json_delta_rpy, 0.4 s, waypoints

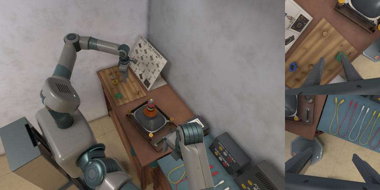R 348 -399 379, 0 0 -100, 0 -100 0, 128. L 578 322 190, 0 0 -100, -77 -64 0, 50. Base. Camera 54 -508 1144, 42 50 -76, 78 -63 2

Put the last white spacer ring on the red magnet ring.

{"right": {"position": {"x": 0.0, "y": 0.1, "z": 0.0}}, "left": {"position": {"x": 8.1, "y": 142.5, "z": -70.6}, "rotation": {"roll": 0.3, "pitch": 0.0, "yaw": 7.1}}, "base": {"forward": 0.1, "left": -0.2, "turn_left": 0.0}}
